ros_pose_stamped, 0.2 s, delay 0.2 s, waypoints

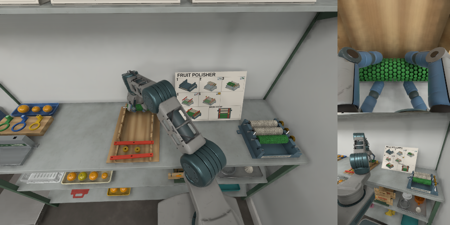R 712 315 50, 25 -1 -97, 70 69 18, 64, tips 0 -41 157, 41 0 157, 0 41 157, -41 0 157. Base. Camera 20 159 719, 68 -4 -73, -5 -100 0
pose: {position: {x: 0.7118, y: 0.3146, z: 0.0498}, orientation: {x: 0.392, y: 0.912, z: 0.047, w: 0.115}}
gripper: {position: 0.0638}
thumb: {thumb_x: 0.0000, thumb_y: -0.0414, thumb_z: 0.1569}
index: {index_x: 0.0412, index_y: 0.0000, index_z: 0.1572}
middle: {middle_x: 0.0000, middle_y: 0.0415, middle_z: 0.1570}
ring: {ring_x: -0.0415, ring_y: 0.0000, ring_z: 0.1573}
base: {forward: 0.0000, left: 0.0000, turn_left: 0.000}

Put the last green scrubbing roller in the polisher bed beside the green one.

pose: {position: {x: 0.7120, y: 0.3148, z: 0.0546}, orientation: {x: 0.392, y: 0.912, z: 0.047, w: 0.115}}
gripper: {position: 0.0439}
thumb: {thumb_x: 0.0000, thumb_y: -0.0168, thumb_z: 0.1471}
index: {index_x: 0.0032, index_y: 0.0000, index_z: 0.1392}
middle: {middle_x: 0.0000, middle_y: 0.0043, middle_z: 0.1401}
ring: {ring_x: -0.0029, ring_y: 0.0000, ring_z: 0.1396}
